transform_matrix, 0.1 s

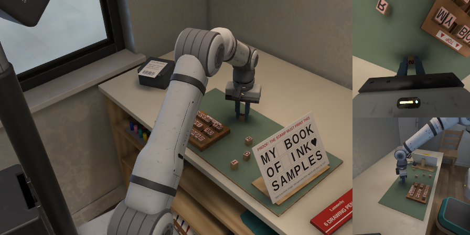R 599 341 35, 0 1 -100, -67 74 0, 18. Camera -80 -481 876, 36 70 -62, 86 -51 -8
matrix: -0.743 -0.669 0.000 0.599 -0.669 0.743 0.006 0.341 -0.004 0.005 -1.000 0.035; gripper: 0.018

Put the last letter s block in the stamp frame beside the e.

matrix: -0.743 -0.669 0.000 0.599 -0.669 0.743 0.006 0.342 -0.004 0.005 -1.000 0.049; gripper: 0.000
